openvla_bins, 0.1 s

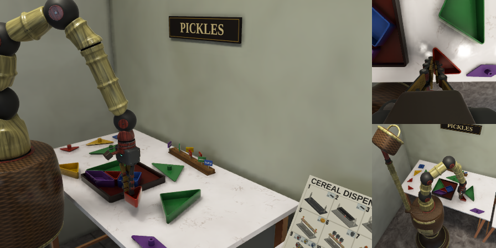R -213 251 1379, 2 95 31, 67 21 -71, 3. Base. Camera 757, -1 -95 -31

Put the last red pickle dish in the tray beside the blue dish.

132 119 145 128 142 132 0 128 128 128
